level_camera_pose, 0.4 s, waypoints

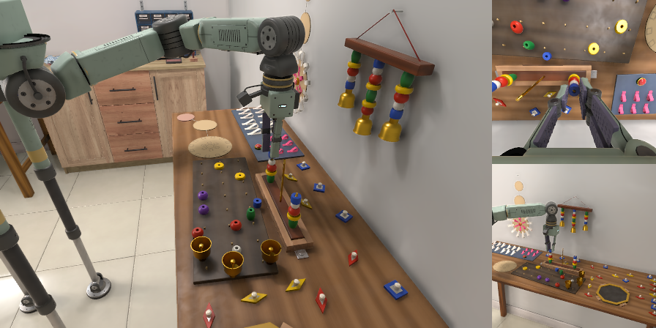R 69 344 604, 0 100 0, -21 0 98, 19. Base. Camera 468, 1 54 84, 100 -1 0
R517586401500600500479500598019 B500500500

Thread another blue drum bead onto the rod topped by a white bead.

R517588401500600500478500598034
